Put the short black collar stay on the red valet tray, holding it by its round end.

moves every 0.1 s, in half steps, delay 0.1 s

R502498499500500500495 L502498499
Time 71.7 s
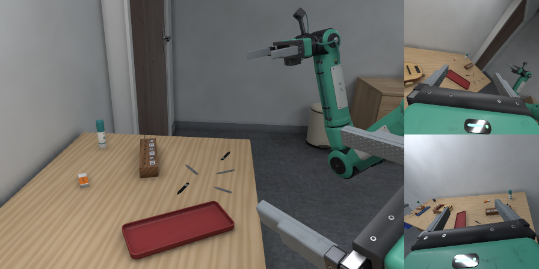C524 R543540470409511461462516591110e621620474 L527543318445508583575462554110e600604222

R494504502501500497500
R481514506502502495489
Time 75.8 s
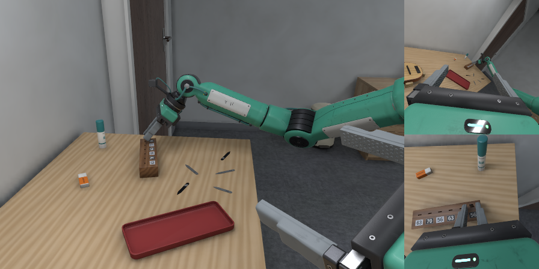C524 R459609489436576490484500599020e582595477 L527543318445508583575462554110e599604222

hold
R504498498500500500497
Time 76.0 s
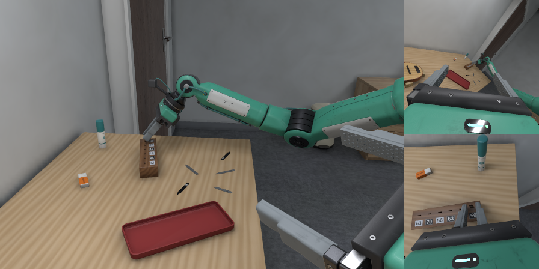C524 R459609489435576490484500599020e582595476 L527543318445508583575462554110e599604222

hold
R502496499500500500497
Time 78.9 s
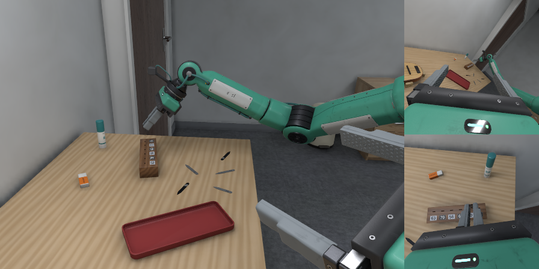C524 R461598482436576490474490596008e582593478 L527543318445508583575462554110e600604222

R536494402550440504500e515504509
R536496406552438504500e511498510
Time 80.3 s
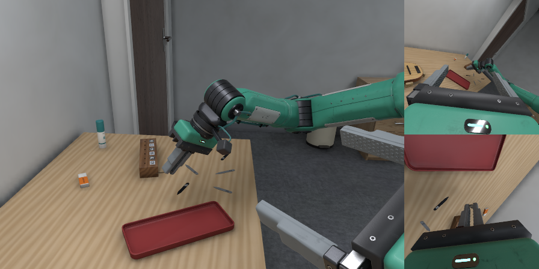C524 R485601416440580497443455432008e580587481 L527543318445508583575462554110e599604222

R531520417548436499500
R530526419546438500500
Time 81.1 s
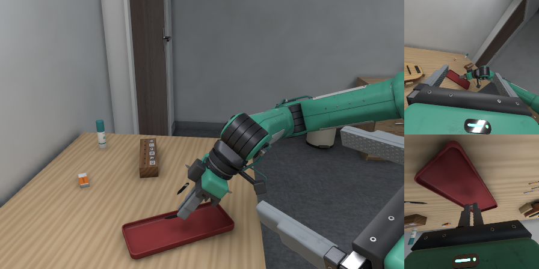C524 R494611391443582498503500400008e570586472 L527543318445508583575462554110e599604222

hold
hold
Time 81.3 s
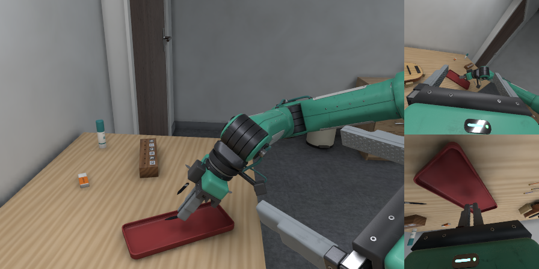C524 R494611391443582498503500400008e570586472 L527543318445508583575462554110e599604222

hold
hold
R502500504
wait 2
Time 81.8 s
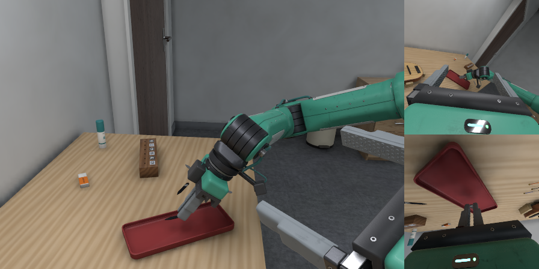C524 R494611391443582498503500400008e570586472 L527543318445508583575462554110e599604222

hold
R502504499
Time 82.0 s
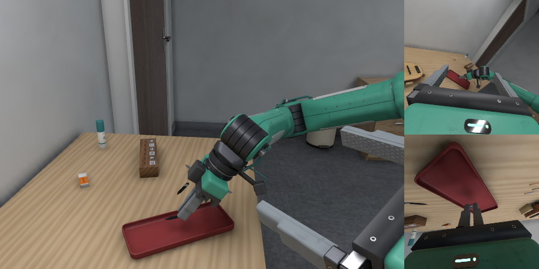C524 R494611392443582498503500400008e570586472 L527543318445508583575462554110e599604222

R502512499
R503522501
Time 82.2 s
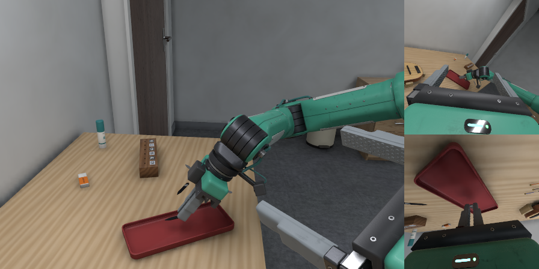C524 R494612391443582498503500400008e570586472 L527543318445508583575462554110e599604222

R503528501
R502522499501498502500
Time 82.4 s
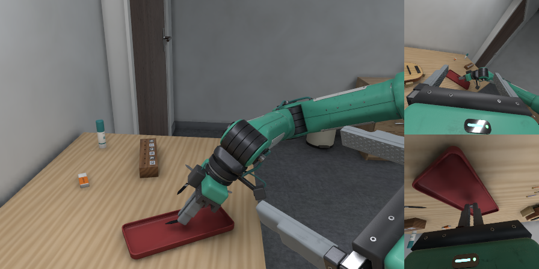C524 R494615392443582498503500400008e571587472 L527543318445508583575462554110e599604222

R502514499
R503506501500500500500
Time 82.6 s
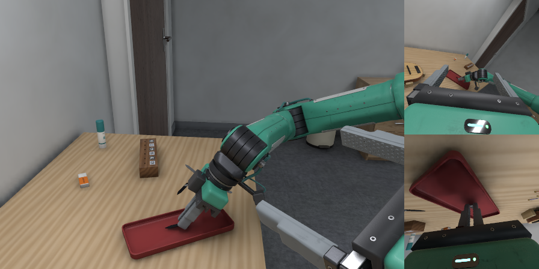C524 R494617391443582498504500400008e571588472 L527543318445508583575462554110e599604222

hold
hold
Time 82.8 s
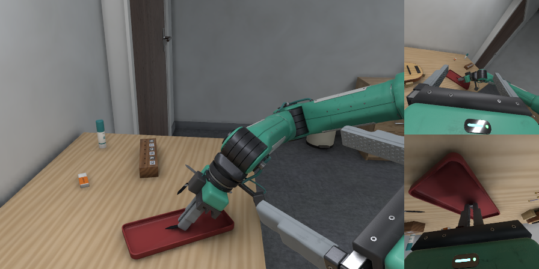C524 R494618392443582498504500400008e572588472 L527543318445508583575462554110e599604222

hold
R502500499500500500514
hold
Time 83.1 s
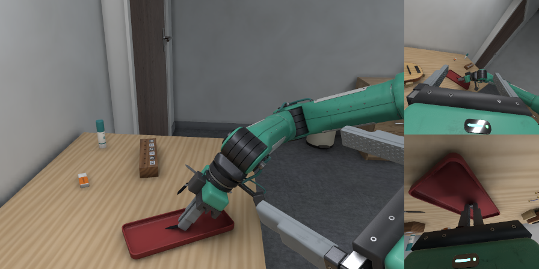C524 R494618392443582498504500400008e572589472 L527543318445508583575462554110e599604222

hold
hold
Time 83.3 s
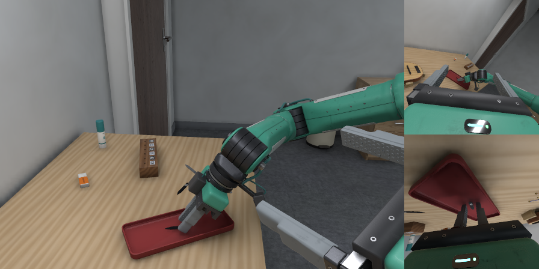C524 R494618391443582498504500400022e572589472 L527543318445508583575462554110e599604222

R502488499500500500505
R503476501501500502500
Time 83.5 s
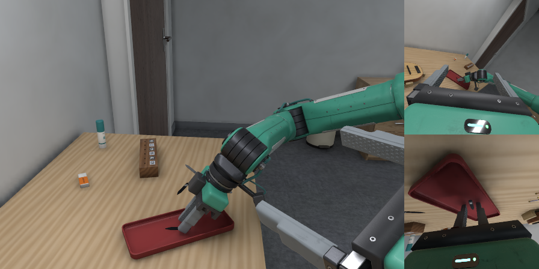C524 R494618391443582498504500400022e572589472 L527543318445508583575462554110e599604222

R509454500500500504512
R518432501501500506500
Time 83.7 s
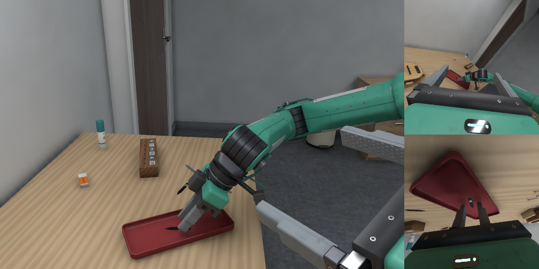C524 R494616391443582498504500400027e571588472 L527543318445508583575462554110e599604222

R526420500499500507508
R533426501499500507500
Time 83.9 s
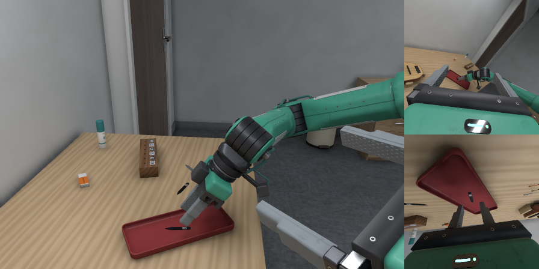C524 R496610392441581498504500400039e571586473 L527543318445508583575462554110e599604222

R531444502500500504503
R524460500
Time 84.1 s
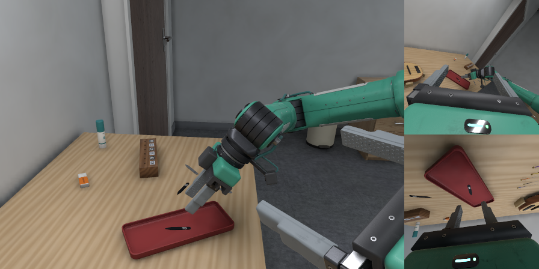C524 R499602392439579497504500400047e571583475 L527543318445508583575462554110e599604222

R515478500501500502500
Re500506496
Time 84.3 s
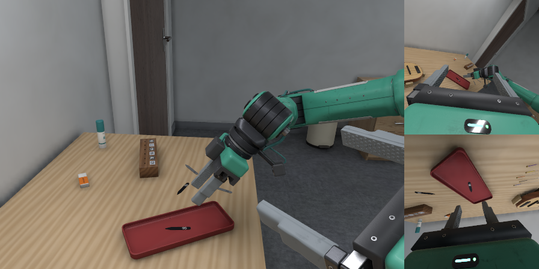C524 R502598392438578498504500400050e570581475 L528543318445508583575462554110e599604222

hold
hold
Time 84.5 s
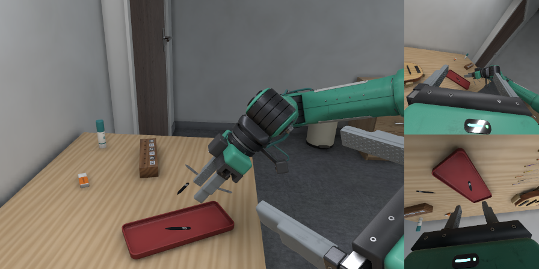C524 R502597392437578498504500400050e571581475 L527543318445508583575462554110e599604222

hold
hold
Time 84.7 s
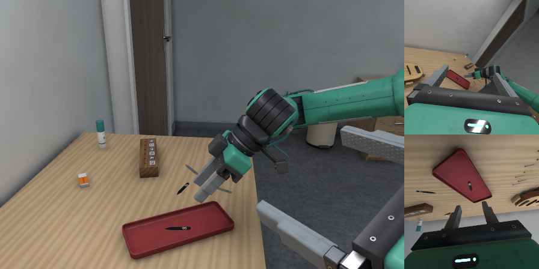C524 R502597392438578498504500400050e571582475 L527543318445508583575462554110e599604222

hold
hold
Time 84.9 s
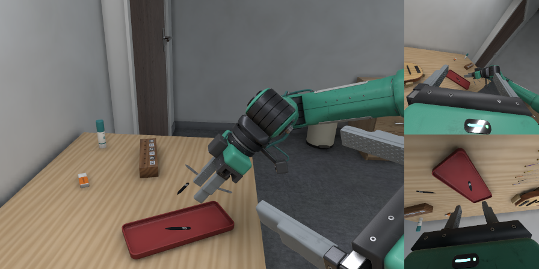C524 R502597392438578498504500400050e571582475 L527543318445508583575462554110e599604222

hold
hold
